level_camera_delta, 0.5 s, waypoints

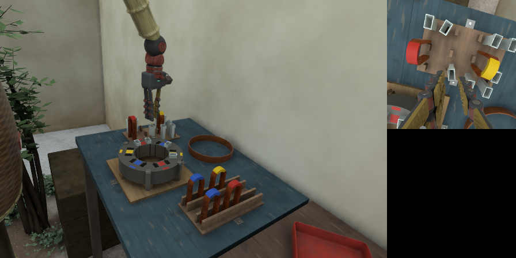R -133 383 928, 0 100 -1, 62 1 78, 23. Base. Camera 509, 4 42 91, 99 -10 0

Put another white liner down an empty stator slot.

R500543501501500500487 B500500500
